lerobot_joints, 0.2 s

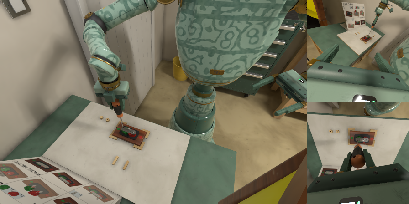R joints 17 66 -24 116 105 -116 69, 351 -390 230, -1 0 -100, -3 100 0, 33. L joints -19 46 -2 138 101 -58 152, 303 143 306, 34 -86 -39, -92 -38 5, 110. Torso joints 456. Base. Camera 725 -185 709, -65 -11 -75, -15 99 -1
{"right_j1.pos": 17.5, "right_j2.pos": 66.4, "right_j3.pos": -23.5, "right_j4.pos": 115.7, "right_j5.pos": 105.1, "right_j6.pos": -115.7, "right_j7.pos": 69.4, "right_grip.pos": 30, "left_j1.pos": -18.6, "left_j2.pos": 45.8, "left_j3.pos": -1.5, "left_j4.pos": 138.0, "left_j5.pos": 101.2, "left_j6.pos": -57.8, "left_j7.pos": 151.9, "left_grip.pos": 100, "t1.pos": 456.0, "forward.pos": 0.0, "left.pos": 0.0, "turn_left.pos": 0.0}

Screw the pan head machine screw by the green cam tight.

{"right_j1.pos": 16.0, "right_j2.pos": 64.6, "right_j3.pos": -20.9, "right_j4.pos": 116.0, "right_j5.pos": 105.6, "right_j6.pos": -118.9, "right_j7.pos": 41.4, "right_grip.pos": 22, "left_j1.pos": -18.6, "left_j2.pos": 45.9, "left_j3.pos": -1.5, "left_j4.pos": 138.1, "left_j5.pos": 101.2, "left_j6.pos": -57.8, "left_j7.pos": 152.0, "left_grip.pos": 100, "t1.pos": 455.1, "forward.pos": 0.0, "left.pos": 0.0, "turn_left.pos": 0.0}
